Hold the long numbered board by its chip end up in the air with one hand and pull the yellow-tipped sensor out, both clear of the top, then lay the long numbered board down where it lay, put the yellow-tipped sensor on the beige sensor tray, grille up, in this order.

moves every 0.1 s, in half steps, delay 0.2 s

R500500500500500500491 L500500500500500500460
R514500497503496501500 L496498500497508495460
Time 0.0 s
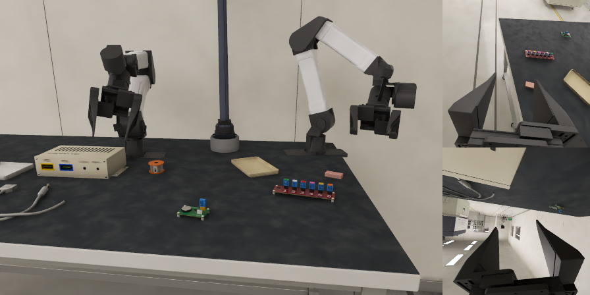C516 R428547462508555417595522524075 L593547461456559432413490548075

R538500495505490502500 L487494502493518490460
R570498488510482502500 L478490504485536479477
R603494482513476503500 L462486510477556467500
R623492477515474504500 L451482513471572456500
R632492472516474505500 L444482517467582452500
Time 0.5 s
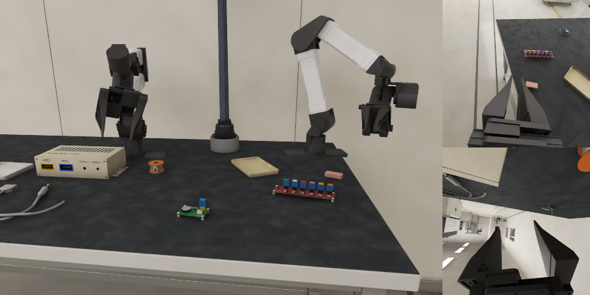C516 R436547461515558420592522533066 L592546461454559434416495554016

R636490468515478504500 L441484521467586447500
R638488467513478503500 L441488525466588445500
R642490467512478501500 L442488527466590445500
R648494469512476501500 L445488529466590445500
R648498471513474500500 L447488529467588447500
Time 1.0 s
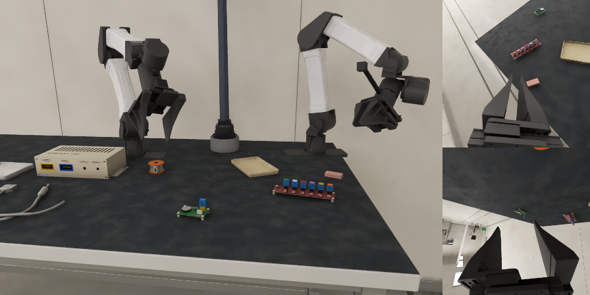C516 R462547458529569433581520556066 L583542462442561446452528583016

R651500471513472500500 L450488529467588447500
R651506471515472499500 L453490528467586447500
R650514474518468500500 L457490526467586447500
R648524475521466501500 L459492525467586447500
R646536479521464503500 L460492522469584446500
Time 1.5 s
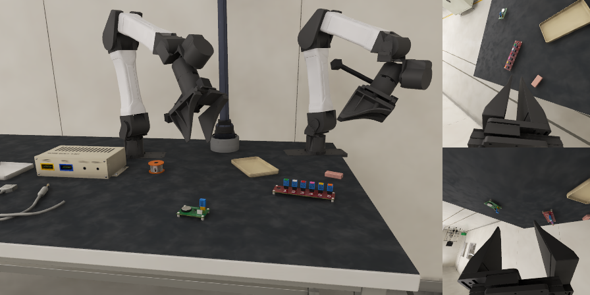C516 R490547452538575446569516571066 L573538464439570464511553584016

R643548482523460506500 L462492521469584446500
R636558486526456507500 L463492521468584445500
R618564490526456507500 L466492521468582445500
R591566499524458508500 L470492520468582445500
R562560507521464507500 L475492517470574448500
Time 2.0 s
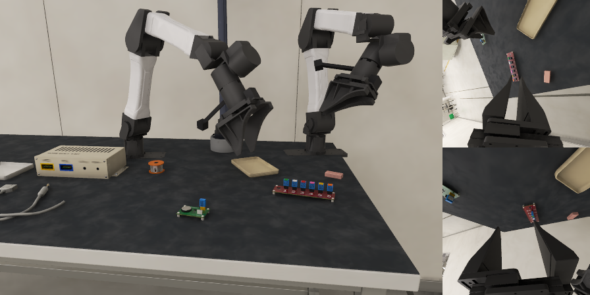C516 R519553445547580463553509585066 L563535467446582478564556552016

R538548513517472507500 L484494513474564453500
R520532513512480505500 L493496508479550462500
R509520513 L499498507485536470500
L504500504489524479500
R502506508 L506500504495516485500
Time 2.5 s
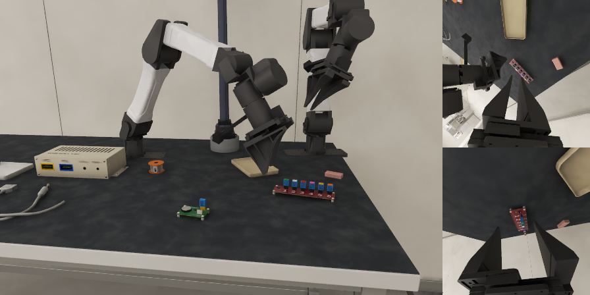C516 R530562444550584478538501593066 L556532469460590482590542509016

hold
R500504504503496501500
hold
hold
R504508504
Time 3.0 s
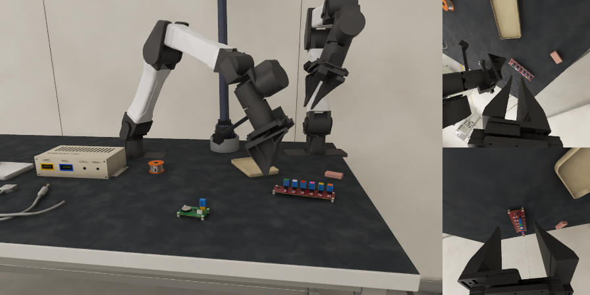C516 R530563445550584480536501593066 L556532469465592482593536500016

R524530495504500498500
R546550484506502495500
R553560480505502493500
R549554482504504489500
R538538488503502487500
R528528493
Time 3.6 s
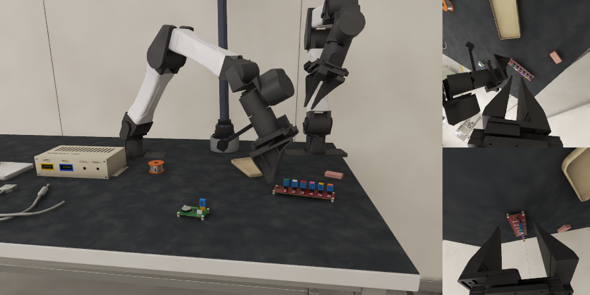C516 R534569444549585482536499593066 L556532469465592483594535500016

R521518494
R516514496501502493500
hold
hold
hold
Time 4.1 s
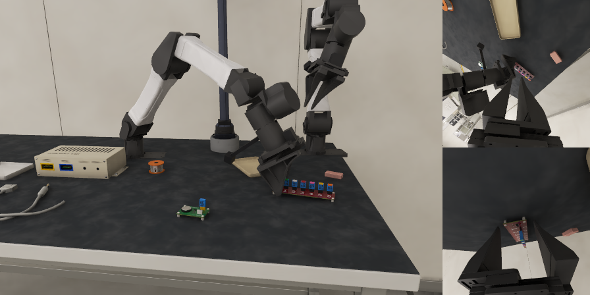C516 R538574442553583482536497593066 L556532469465592483594535500016

hold
hold
hold
R504506503502500499460
R504506503502500499460
R504508503502500499460
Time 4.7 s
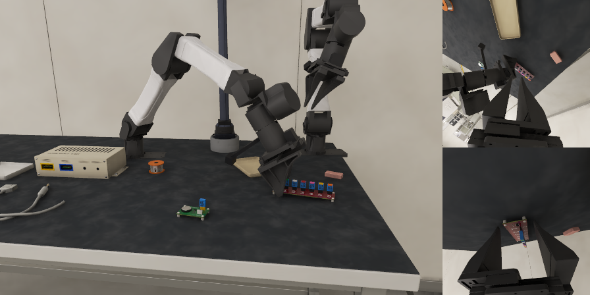C516 R538574442553583482537497593066 L556532469465592483594535500016

R503506501501500497461
hold
hold
R504506503502500499500
hold
hold
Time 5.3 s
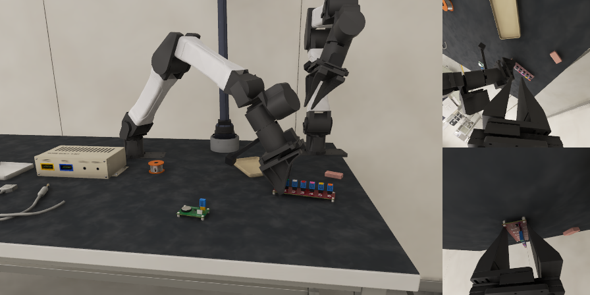C516 R538575442554582482537497593039 L556532469465592482594535500016

R502492504
R500478504498498501500
R496460506487494506500
R489446510473488513500
R481436512461484520500
R472434507453482523500
R462440505451482527500 L501500502
R456442502448482526500
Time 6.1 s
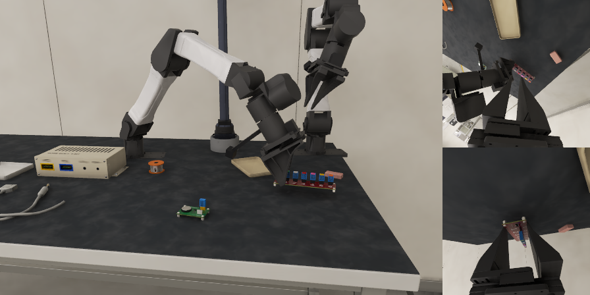C516 R539568444553582477533505594039 L556532469465592482594535500016

R452444502446482527500 L499500503
R452442502445482525500 L498500501
R454438498443482524500 L496502500
R457436499442480522500 L493502499
R456436502442480522500 L488502499501498497500
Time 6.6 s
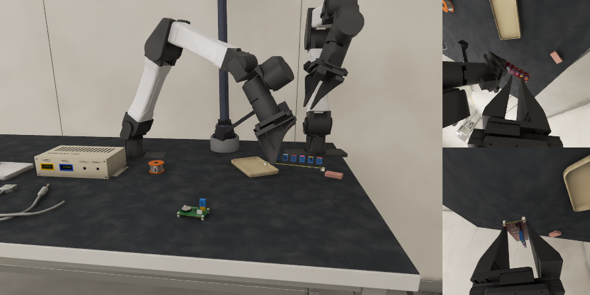C516 R532559448545581462519533592039 L556532469465592483594535499016

R457436504442480522500 L483500497
R458436505443482520500 L478500496502496495500
R459438507443482520500 L471500492
R459440507443482520500 L458498487502494495500
R459440507441482521500 L446498487502494495500
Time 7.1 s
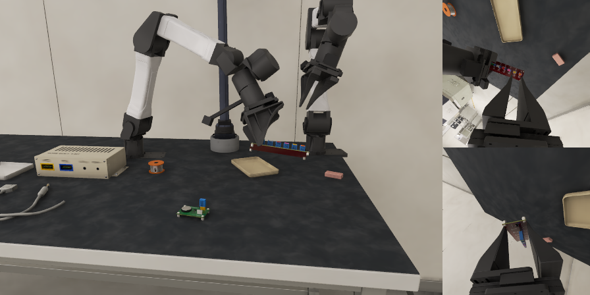C516 R523550452541573445502560580039 L553532470465593484594535498016

R462442508440482519500 L439498486502492495500
R464442509442482518500 L435498486502492495500
R471446505447484515500 L442500487502490495500
R480448501454486512500 L451500487502490495500
R489454496462490508500 L465500488
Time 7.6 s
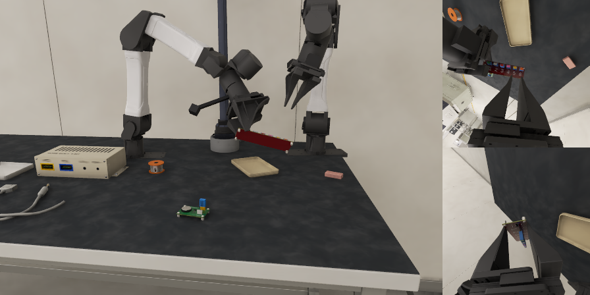C516 R515544457540560431483579559039 L544532469467594487595532497016

R493462495470494504500 L477500489
R497470495479496502500
R499476494 L494502492499494498500
hold
L498500492
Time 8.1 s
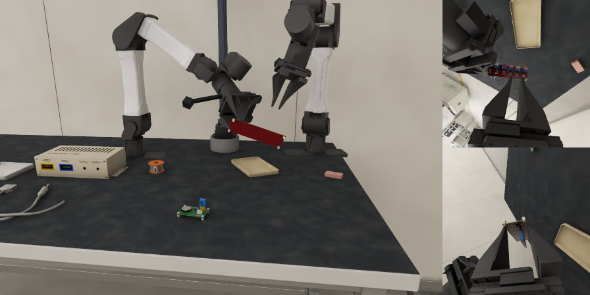C516 R511539458542548423474587541039 L537532468470594488595531500016

L498500492
R501490497
hold
hold
L493528481498496501500
L487554469497494504500
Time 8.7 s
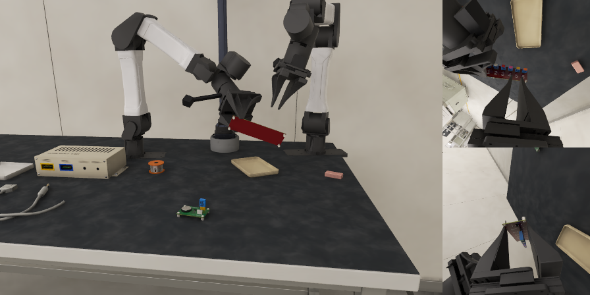C516 R512538458542547422473588538039 L536532468470595488595530501016

L483570462498494505500
L477564458495494507500
L476544461491494509500
L478528469
L482516478493496508500
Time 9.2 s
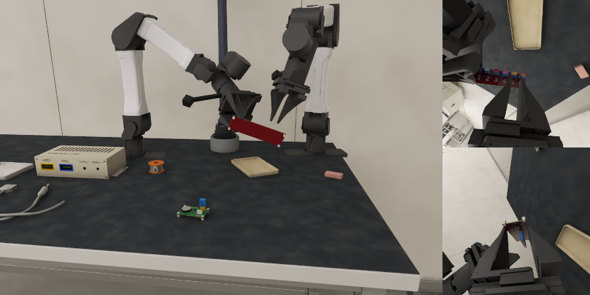C516 R512538458542547422473588538039 L535542465471595489595530504016

hold
L490504489
hold
L494502496500498504500
hold
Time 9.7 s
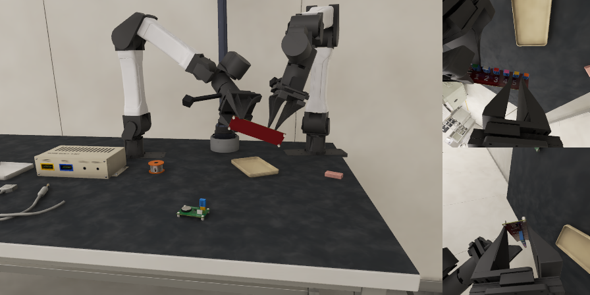C516 R512538458542547422473588538039 L534544462469594485595532504016

hold
hold
L491502496504500503500
L487506493505500502500
L485512492506502499500
L486514494
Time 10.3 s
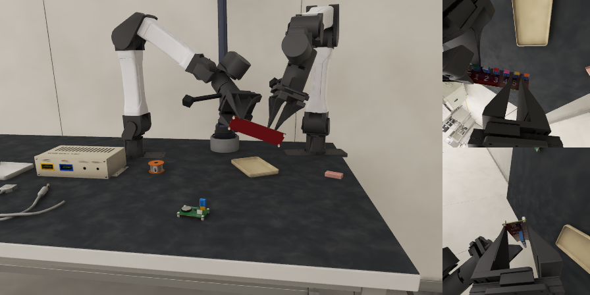C516 R512538458542546422473588538039 L534545462468594485594533505016

L489512496504500500500
hold
hold
L493500495
hold
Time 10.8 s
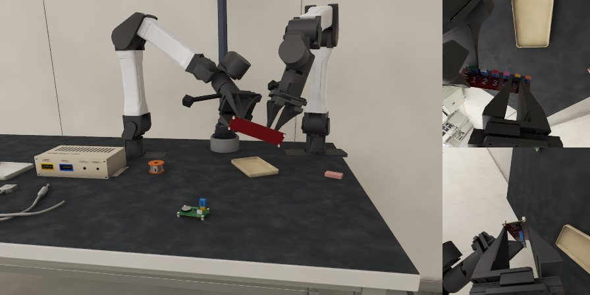C516 R512538458542546422473588538039 L532547461469594489595531505016

hold
hold
hold
L496498496499500503493
hold
hold
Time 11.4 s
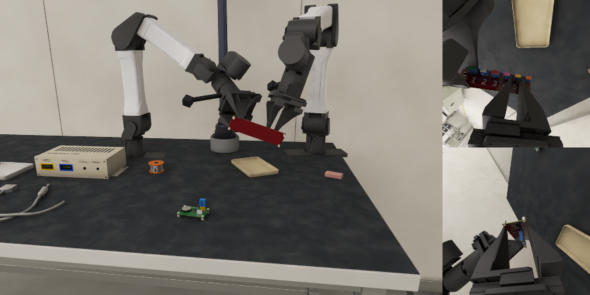C516 R512538458542546422473588538039 L532547461469595489595531505016

L494498496499500503497
L494498496499500503497
L494498496499500503497
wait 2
R497492495496504500500 L495498503502500504500
R492492493 L496498509505502502500
R488492490494506501500 L496498515508502503500
R487494488495508503500 L496498520
R488494490 L498498523510502502500
R486494489495508503500 L498498528513502503500
R486494489493508504500 L499498530
R483494488493510504500 L498496532514502502500
R483494488 L499496534516500501500
R482494487493510504500 L500494536
L498494537516498501500
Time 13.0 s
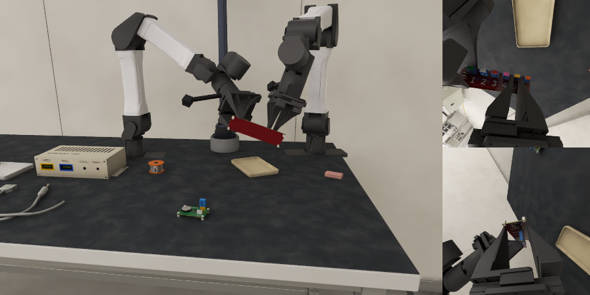C516 R511538457541546421473588538039 L532547461469595489595531505011

L499494538517498498500
R485492487 L500492540517496498500
L501492542517494498500
hold
L502492539
hold
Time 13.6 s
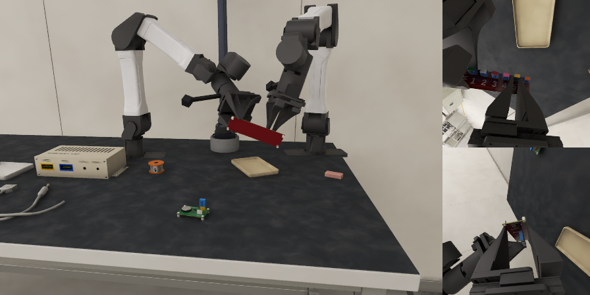C516 R510538456540547421473588538039 L532547462471595490595530506011

L498496514507498501500
L498498510
L502496508
R497498490504506498500 L518482509501502502500
R497502486511508495500 L541464511498504501500
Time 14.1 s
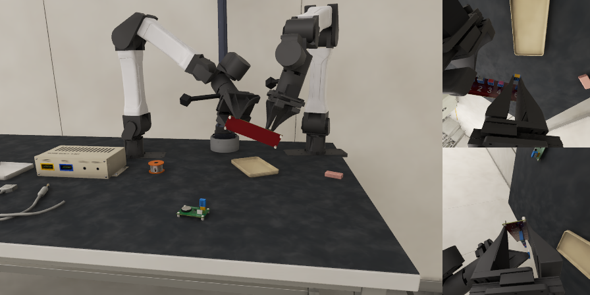C516 R509538455537546419473589537039 L532547466471596495595529509011

R501510475523512488500 L570442519495510498500
R504524473534514483500 L593426530491516496500
R514538475544516480500 L606426552487524493500
R521546480549516478500 L609440575483532488500
R529552486554516478500 L588478599479538484500
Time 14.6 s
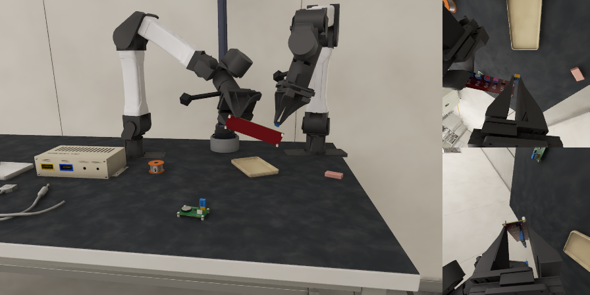C516 R509537451535548420479588543039 L539540466471595490595530508011

R532554488555516477500 L555520615474542479500
R538556492555516477500 L520562615473540478500
R540560496555516477500 L490586601471534477500
R544562498555516477500 L469602576467526479500
R547564501557518476500 L454608556462518483500
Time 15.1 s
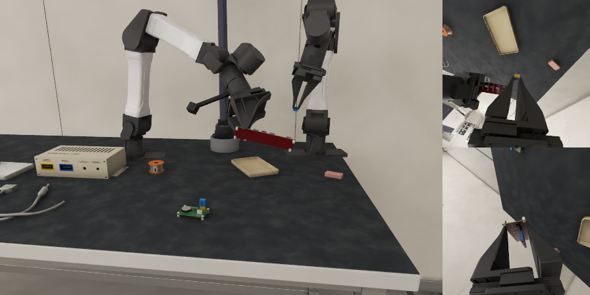C516 R515542445536562430497576565039 L552536483474595483596524484011

R550564502557518476500 L445612543459510485500
R552564505557518476500 L442612531456506488500
R549566509557518476500 L445598514456504493500
R548566512556518474500 L451578500459500498500
R548566512556518474500 L460550487466496504500
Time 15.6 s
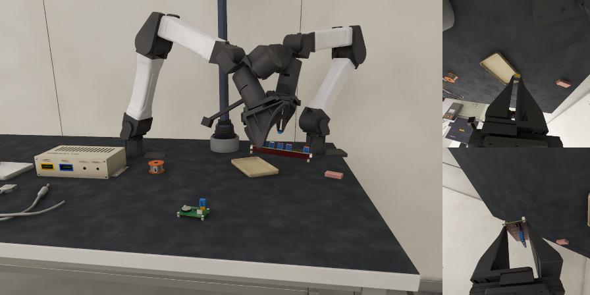C516 R524551441539574446514553583039 L546557502481595475590506456011

R548564512555518475500 L469528482472496507500
R548562512555518475500 L479512479
R543560514555518475500
R535556516551516477500 L490500485491496504500
R529550517543514479500
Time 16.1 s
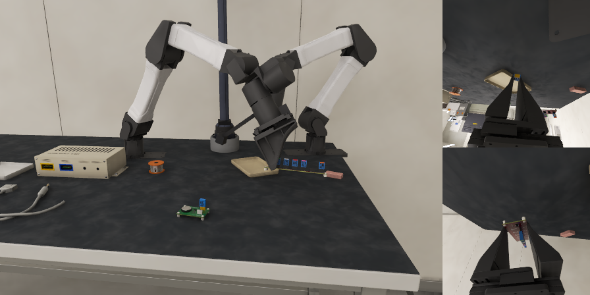C516 R533562440546581464528525593039 L540568503482590460588496452011

R523544515532510484500
R522540513
R521532507
R521524501
R515518499
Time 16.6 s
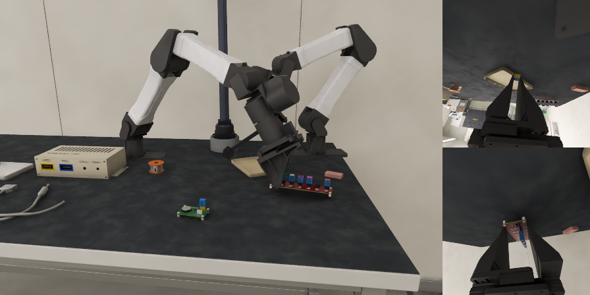C516 R536572442551584479537500593039 L540568502482589457588496453011

hold
R509510500
hold
R504506500
hold
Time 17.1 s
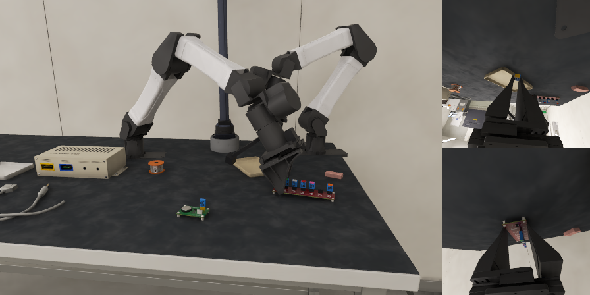C516 R538575442553583480537498593039 L540568502482589457588496453011

R503506501502500499527
hold
R504506503504500498500
hold
hold
